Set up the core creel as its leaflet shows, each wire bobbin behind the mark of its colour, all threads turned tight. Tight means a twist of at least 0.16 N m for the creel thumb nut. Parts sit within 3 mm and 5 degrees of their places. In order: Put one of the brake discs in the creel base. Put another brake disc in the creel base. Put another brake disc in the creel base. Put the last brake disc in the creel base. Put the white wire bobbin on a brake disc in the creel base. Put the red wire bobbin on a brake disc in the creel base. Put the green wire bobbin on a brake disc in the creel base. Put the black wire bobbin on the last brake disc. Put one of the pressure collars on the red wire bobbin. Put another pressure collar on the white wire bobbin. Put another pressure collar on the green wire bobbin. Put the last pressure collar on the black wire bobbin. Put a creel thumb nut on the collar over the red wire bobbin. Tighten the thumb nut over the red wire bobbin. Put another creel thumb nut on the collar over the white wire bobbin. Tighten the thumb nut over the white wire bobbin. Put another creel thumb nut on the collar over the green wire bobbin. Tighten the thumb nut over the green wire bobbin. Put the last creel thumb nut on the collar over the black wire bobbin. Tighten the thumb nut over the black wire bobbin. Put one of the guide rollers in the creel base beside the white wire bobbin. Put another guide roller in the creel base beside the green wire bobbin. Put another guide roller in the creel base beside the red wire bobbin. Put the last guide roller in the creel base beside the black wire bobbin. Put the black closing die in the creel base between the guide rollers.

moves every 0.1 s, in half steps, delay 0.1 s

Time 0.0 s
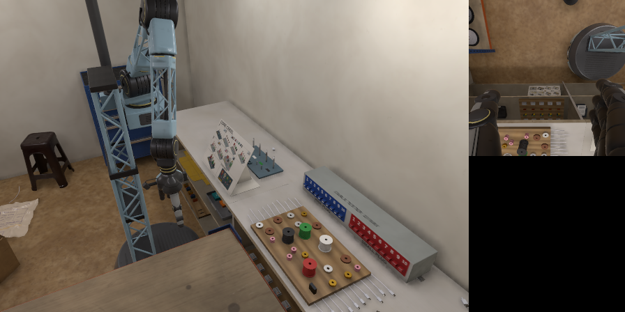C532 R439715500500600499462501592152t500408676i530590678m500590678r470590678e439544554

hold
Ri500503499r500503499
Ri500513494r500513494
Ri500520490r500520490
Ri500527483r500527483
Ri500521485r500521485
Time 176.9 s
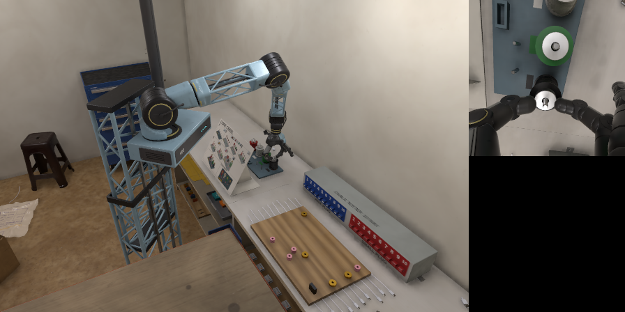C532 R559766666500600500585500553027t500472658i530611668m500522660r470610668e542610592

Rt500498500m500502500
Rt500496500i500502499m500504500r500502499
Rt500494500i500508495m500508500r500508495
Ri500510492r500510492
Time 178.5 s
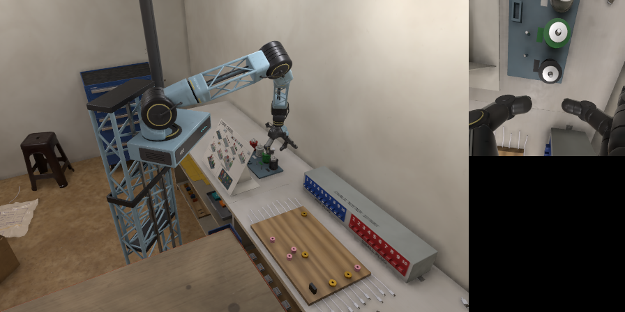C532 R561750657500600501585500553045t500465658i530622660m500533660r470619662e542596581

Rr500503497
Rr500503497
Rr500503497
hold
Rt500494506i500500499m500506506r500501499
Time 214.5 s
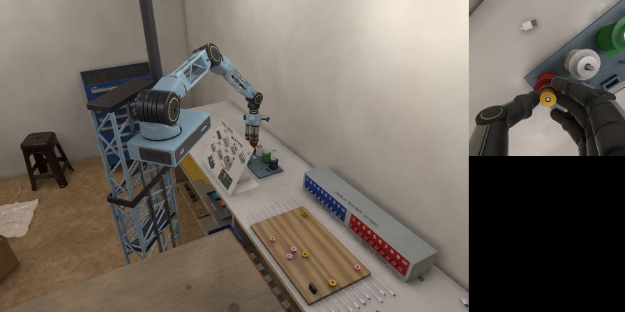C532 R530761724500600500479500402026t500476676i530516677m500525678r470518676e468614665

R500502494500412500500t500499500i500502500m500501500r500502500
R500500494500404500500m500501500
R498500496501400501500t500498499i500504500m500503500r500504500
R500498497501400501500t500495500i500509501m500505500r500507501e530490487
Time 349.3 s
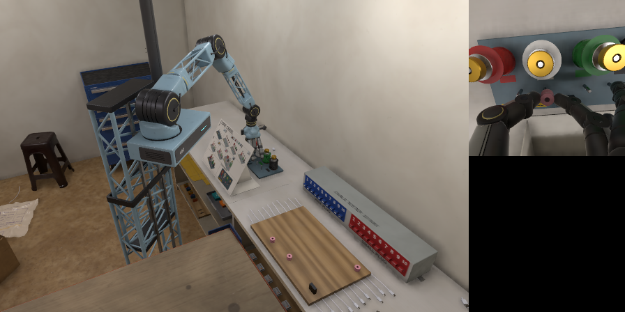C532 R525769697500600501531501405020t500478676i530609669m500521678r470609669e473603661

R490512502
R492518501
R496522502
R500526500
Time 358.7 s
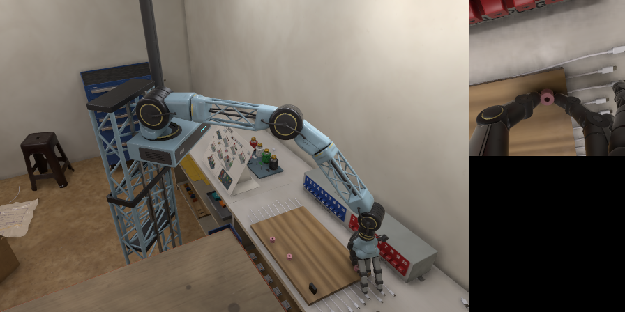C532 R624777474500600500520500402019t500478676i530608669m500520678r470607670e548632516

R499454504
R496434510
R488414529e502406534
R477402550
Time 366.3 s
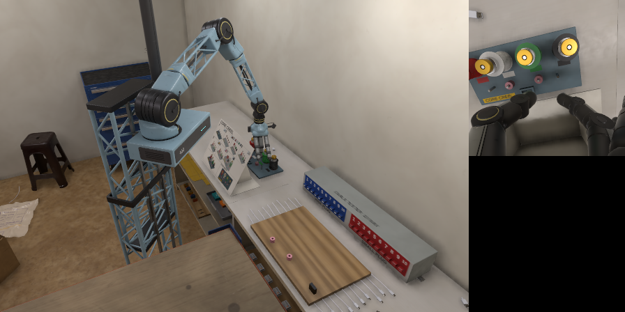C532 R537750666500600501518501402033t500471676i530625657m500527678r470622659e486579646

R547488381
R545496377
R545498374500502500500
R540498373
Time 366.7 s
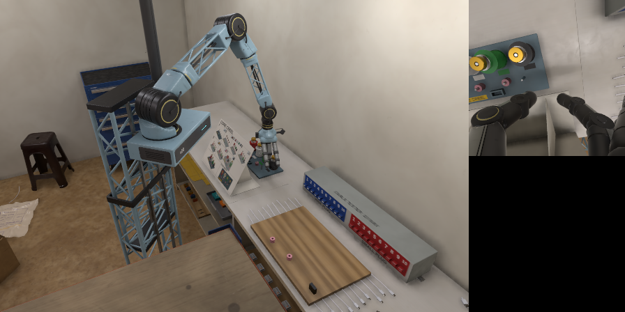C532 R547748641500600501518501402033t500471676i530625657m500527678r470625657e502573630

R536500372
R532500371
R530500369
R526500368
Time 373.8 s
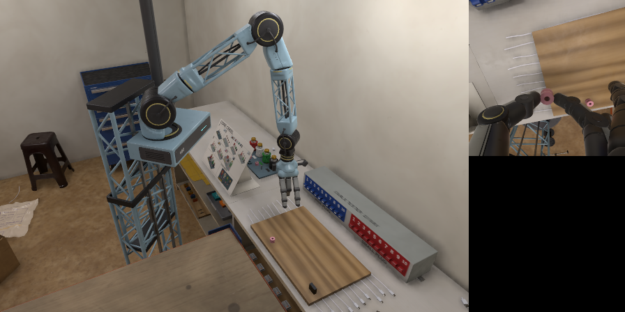C532 R558742566500600501516501401019t500478676i530606671m500520678r470607670e529562571

R494496634
R492496632
R491498634
R490498632
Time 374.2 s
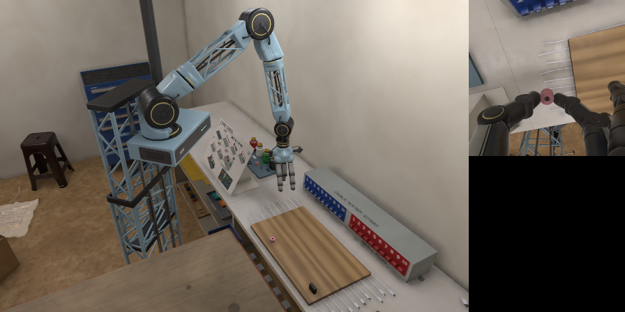C532 R557742594500600501516501401019t500478676i530606671m500520678r470605671e521563596

R487500633
R487500633499502499500
R481500633
R477502632
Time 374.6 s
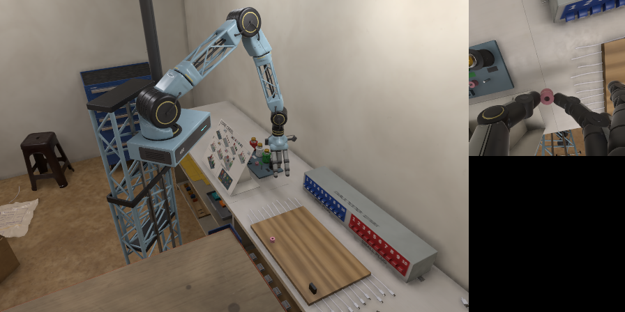C532 R554742623500600500515500401019t500478676i530606671m500520678r470605671e508566619

R474504629
R471504629
R465506630
R460508627
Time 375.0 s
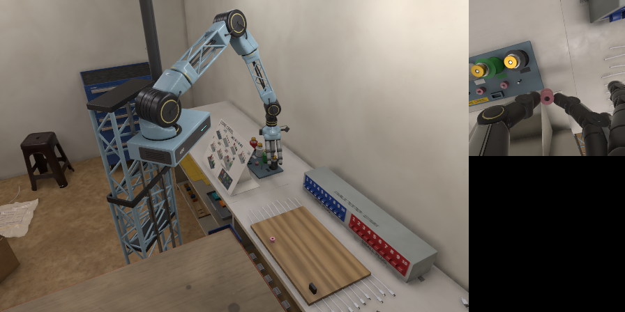C532 R547743650500600500515500401019t500478676i530606671m500520678r470605671e494572637

R455508623501500499500
R451508622
R444510621
R441514618
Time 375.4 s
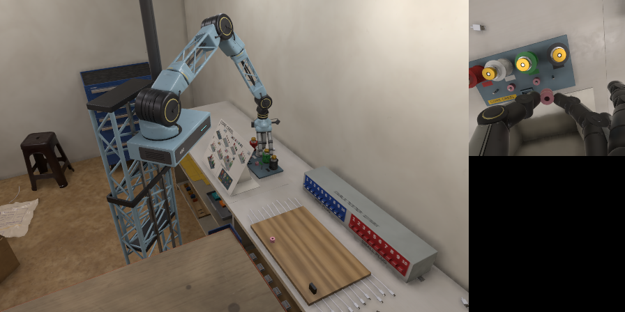C532 R537744676500600500515500401019t500478676i530606671m500520678r470605671e479579650

R439516617
R439520614
R444526605
R450534592
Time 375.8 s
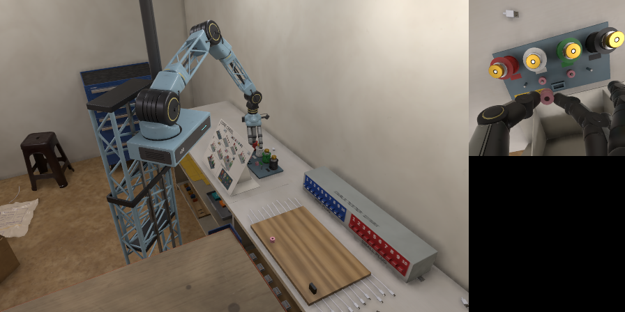C532 R524749700500600500515500401019t500478676i530606671m500520678r470605671e465589660

R464544565
R481552537
R494560513
R500566503
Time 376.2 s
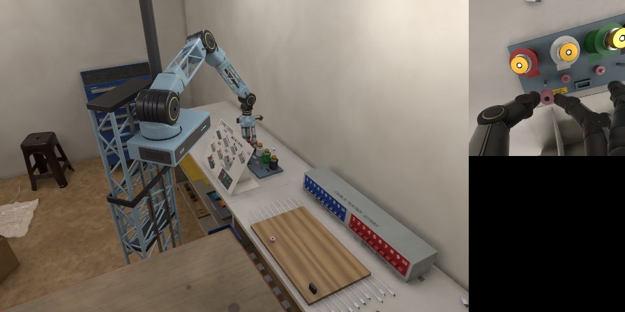C532 R519759710500600500515500401019t500478676i530606671m500520679r470605671e462601665

R499556499
R500536497
R501514499
Rt500503499m500494498r500501499
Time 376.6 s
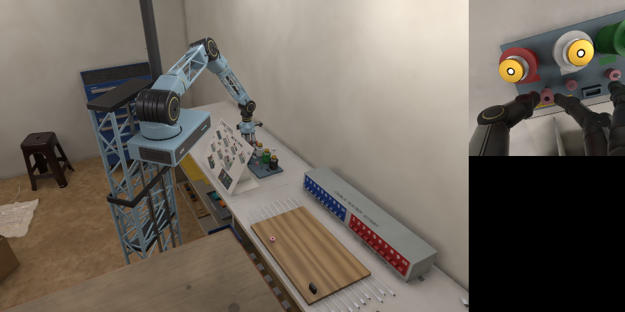C532 R519768710500600500515500401019t500478676i530606671m500520679r470605671e464607665

R500500500i500502499r500503498
Ri500503498r500504498
Ri500503498
R496500499
R490504499
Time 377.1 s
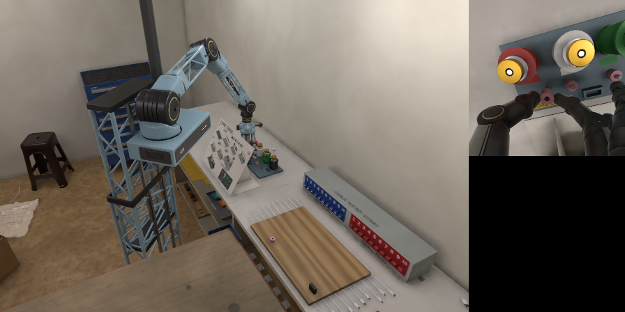C532 R519768710500600501515501401019t500478676i530609669m500520678r470609669e464607665

R489510498i500501499r500501499
R490516499
R496520499
R497522500
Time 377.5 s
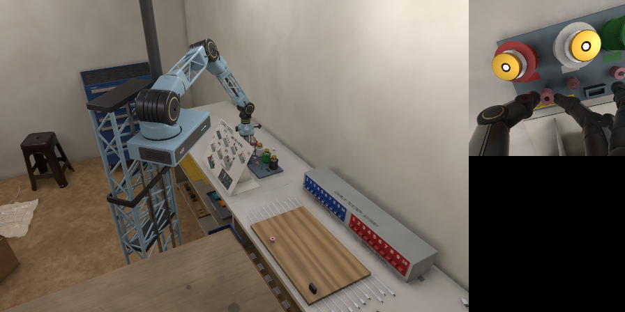C532 R517771710500600501515501401019t500478676i530610668m500520678r470610668e463610666

R499528499
R499532499500502500500
R500526500
R501516499
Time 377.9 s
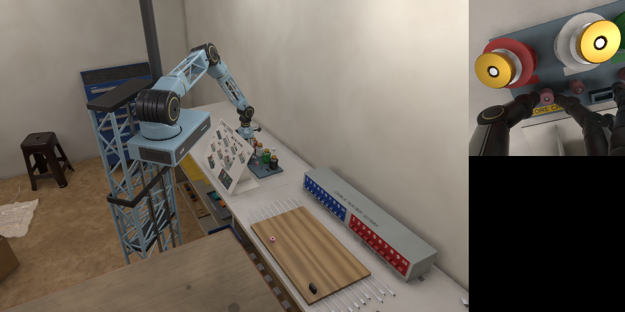C532 R517777710500600500514500401019t500478676i530610668m500520678r470610668e464615666

hold
R500502500m500495498
R500500500t500501499m500498499
R500500500500498500500t500499500m500501500
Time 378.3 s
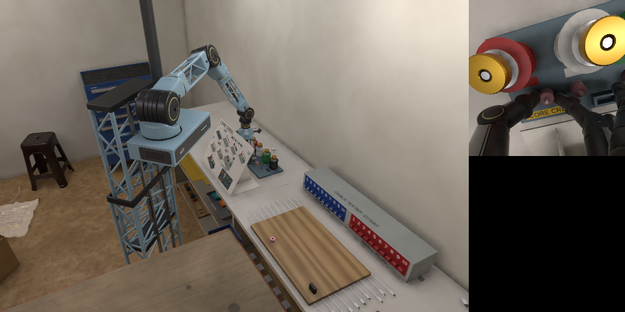C532 R517778710500600501514501401020t500478676i530610668m500521678r470610668e465616666

hold
Rt500499500m500501500
Rt500498500m500501500
Rt500497500m500502500
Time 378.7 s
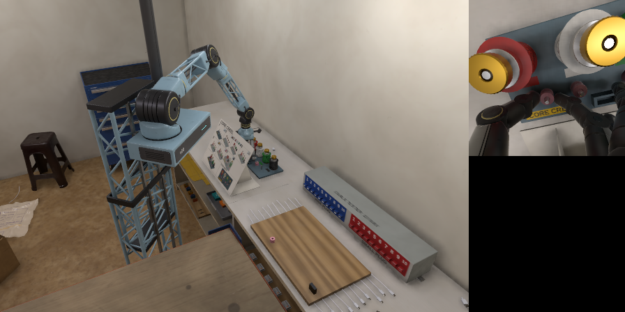C532 R517778710500600500515500401023t500476676i530610668m500522679r470610668e465616666

Rt500494500i500503498m500506500r500503498
Rt500494500i500509494m500505500r500509494
Rt500497500i500510493m500500499r500511492
R499492499t500497500i500509493m500501500
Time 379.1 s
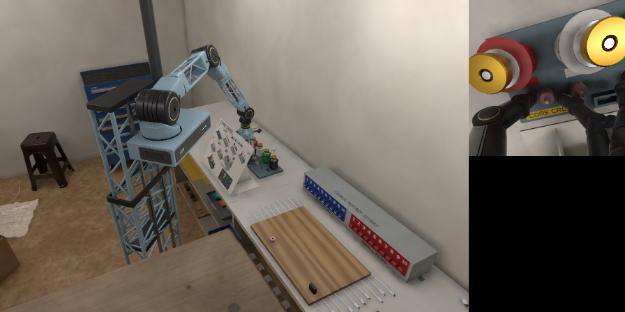C532 R517778710500600500515500401032t500471676i530617663m500526678r470619662e465616666

R499482499i500506495r500504496
R500460500t500499500i500504496m500502500r500505496
R500438497i500503498
R500418500
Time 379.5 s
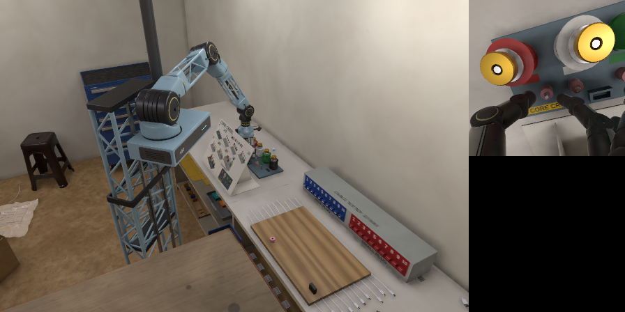C532 R517771710500600501515501401034t500470676i530624658m500527678r470621660e464609666

R499410499r500504496
R502416491
R510430477
R524448449r500505496
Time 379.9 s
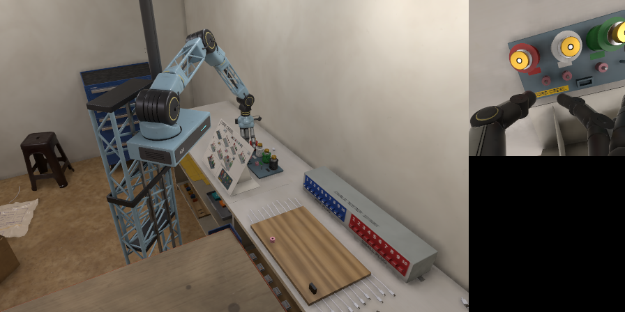C532 R517754708500600501515501401034t500470676i530624657m500528678r470621660e462594663

R538458421
R548468398r500503497e546448463
R553478386
R555486380499498501500
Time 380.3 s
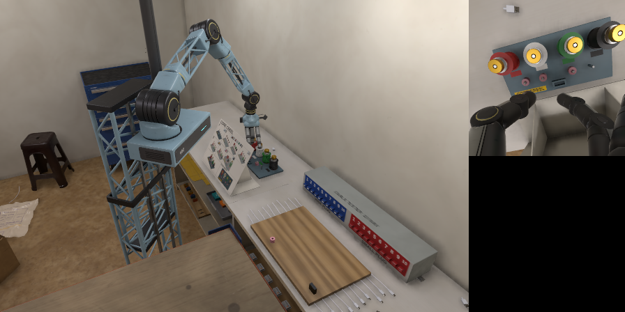C532 R527747688500600501515501401034t500470676i530624657m500528678r470625657e471582655

R556488379
R556490379
R554492379500498500500
R552492378
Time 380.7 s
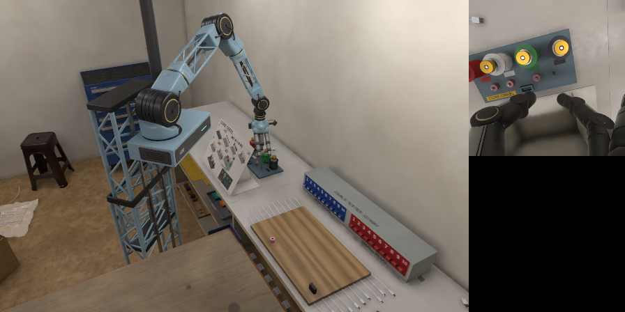C532 R540745660501600501517501401034t500470676i530624657m500528678r470625657e487575643

R551492377500498500500
R548492374499498501500
R544494376
R539494374500498500500
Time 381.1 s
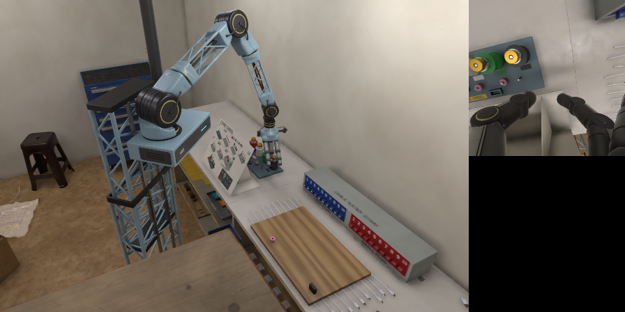C532 R549744637500600501518501402034t500470676i530624657m500528678r470625657e503569627

R533496372
R528494369500498500500
R520496368
R513498367499498501500
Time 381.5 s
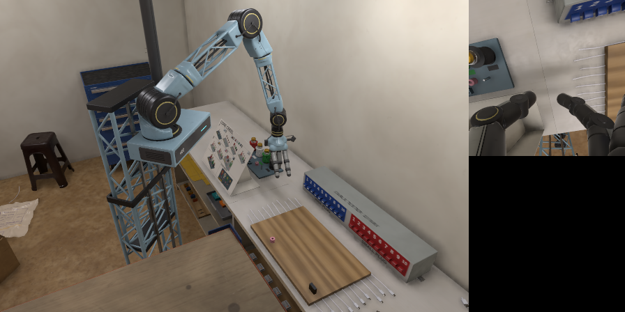C532 R555743610500600501520501402034t500470676i530624657m500528678r470625657e516565607

R506498366
R498500370500498500500
R494502371
R487504373500498500500
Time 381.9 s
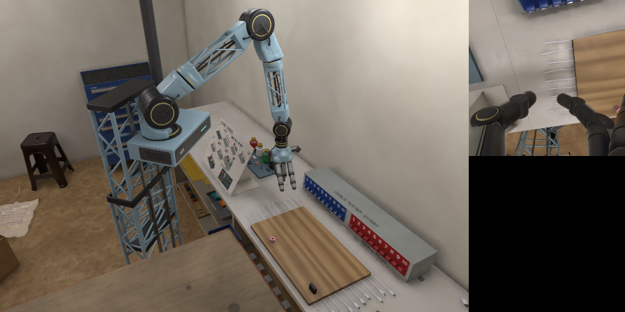C532 R556743582501600501521500402034t500470676i530624657m500528678r470625657e526562583

R484504376
R480506378
R476508380500498500500
R472510381
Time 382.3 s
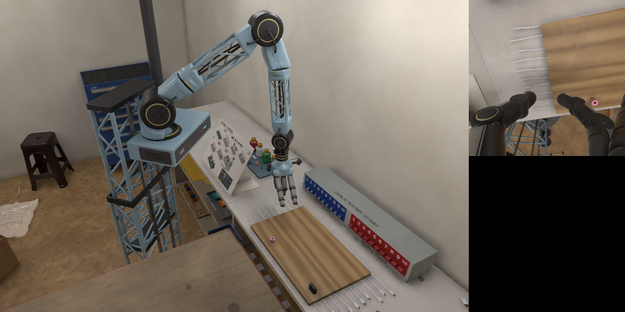C532 R552745556501600500522500403034t500470676i530624657m500528678r470625657e531562559

R469512384
R465516386500500500500
R462528389
R464542390
